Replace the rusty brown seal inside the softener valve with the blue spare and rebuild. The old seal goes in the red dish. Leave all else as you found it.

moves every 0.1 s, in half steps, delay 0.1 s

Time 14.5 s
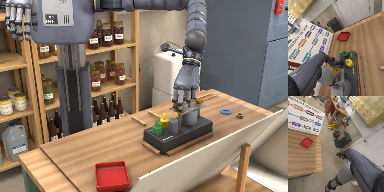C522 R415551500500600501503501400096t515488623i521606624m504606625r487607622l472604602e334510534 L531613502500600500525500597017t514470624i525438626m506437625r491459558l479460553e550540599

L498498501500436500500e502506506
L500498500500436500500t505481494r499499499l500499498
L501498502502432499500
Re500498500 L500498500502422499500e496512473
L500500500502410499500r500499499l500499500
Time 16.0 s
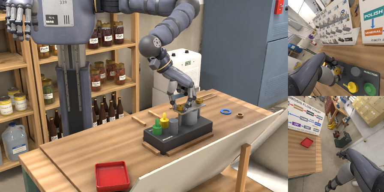C522 R415551500499600501504501400096t515488623i521606624m504606625r487607622l472604602e334510534 L531612502500600500400500507017t515470624i524438626m506438625r490458556l478458551e542544573

hold
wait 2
L497496500500502500500t502487496i498509497m500505498
L497496500500506500500t500497499i500502499m500501499
L498498501500512500500t500501500i500499500m500499500
L498498501500522500500t500502500i500498500m500498500
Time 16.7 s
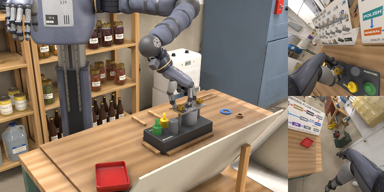C522 R415551500499600501503501400096t515488623i521606624m504606625r487607622l472604602e334510534 L531612502500600500400500510019t515471624i524437626m506436625r490458556l478458551e542543574

L498498501501556502500t500503500i500497500m500497500
L500498500501592502500t500504500i500497500m500496500
L501500502498610501500t500503500i500497500
L500500503498612501500t500501500i499496500m500499500r500501501l500501501
L500500503498602501500i499498499r500503503l500500503
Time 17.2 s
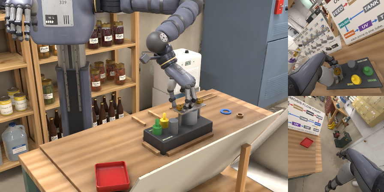C522 R415551500500600501503501400096t515488623i521606624m504606625r487607622l472604602e334510534 L531612502499600501430499572028t515475624i524432626m506432625r490458556l478458551e549543592

L501500502498590501500i500500499r500502506l500501504
L500502500498582501500t500499500l501503504
L500500500498574501500i500501500r500500503l501502504
L503500500498568501500r500500502
Re500502500 L503500500500564500500r500500502e499492496
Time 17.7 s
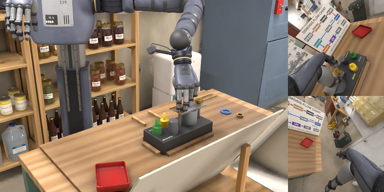C522 R415551500500600501503501400096t515488623i521606624m504606625r487607622l472604602e334510534 L530612502500600501501499600027t515474624i524432625m506432625r490460562l478461557e550543601

L503500500500564500500r500500502l500500502
L500498497498566501500r500500502
L498502501500568500500r500500502
L498498501500574500500
L497498500498588501500e484520441
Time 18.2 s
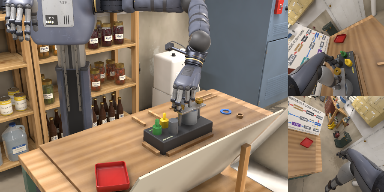C522 R415551500500600501503501400096t515488623i521606624m504606625r487607622l472604602e334510534 L531612502500600501558499582027t515474624i524432626m506432625r490460565l478461559e549542594

L499500498498602501500
L499502498500610500500
L499498498500612500500
L499500498500614500500e441506388
L499500498500600500500
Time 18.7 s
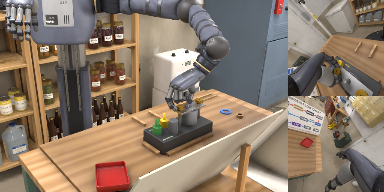C522 R415551500499600501503501400096t515488623i521606624m504606625r487607622l472604602e334510534 L531612502499600500600501500027t515474624i524432626m506432625r490460566l478461559e539548569

L499496498500558500500
L500498503502520499500
hold
hold
hold
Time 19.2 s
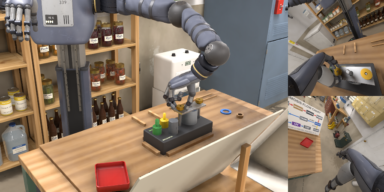C522 R415551500499600501504501400096t515488623i521606624m504606625r487607622l472604602e334510534 L531612502499600500593501464027t515474625i524432626m506432625r490460566l478461559e535548562

hold
L500500497
L502502499499500498500
hold
hold
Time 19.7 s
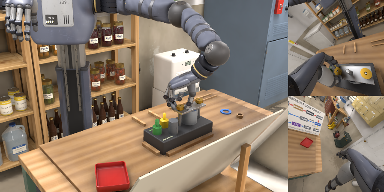C522 R415551500500600501503501400096t515488623i521606624m504606625r487607622l472604602e334510534 L531612501500600500593500464027t515474625i524432626m506432625r490460566l478461559e534548562

hold
L500498500500498500500t500498500i500502500m500501500
L500498500500494500500t500494500i500506500m500505500
L500498500500488500500
L500500500500478500500t500498500i500506500m500505500
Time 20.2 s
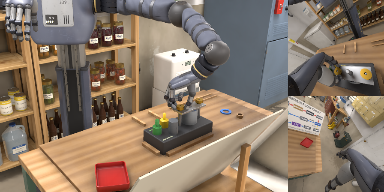C522 R415551500500600501503501400096t515488623i521606624m504606625r487607622l472604602e334510534 L531612501500600500595500469021t515472625i524435626m506436625r490460566l478461559e535548563

L500500500500442500500t500500499i500500499m500505500
L500502503500408500500t501491498i499505498m500503499
L501500504500390500500t502483495i498508497m500504497r500500497l501500498e556484611
L503498503500388500500t503477493i498511497m500507496
L498498501498394501500t504479493m500509496r500500497l501499497
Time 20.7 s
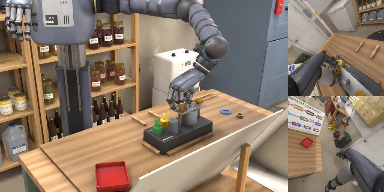C522 R415551500500600501503501400096t515488623i521606624m504606625r487607622l472604602e334511534 L531612502500600501589499545018t513469624i524436625m506437625r490460564l479461558e546546584

L498498501500402500500t505481494i498512497r500500497
L498498501500414500500r500500497l501500498
L498500501499426498500r500500497l500500498
L496500501497432500500
L496500501500434500500r500499497l500500498
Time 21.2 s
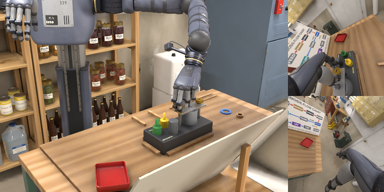C522 R415551500500600501503501400096t515488623i521606624m504606625r487607622l472604602e334511534 L531612502500600501533499594017t514470624i524437626m506438625r490460560l479460554e550543600

L496500501500434500500
L497500500500434500500r500499498l500499498
L497500500499434498500
L496500501500426497500e498498476
L497498500502414499500t506480493r499499499l500499499
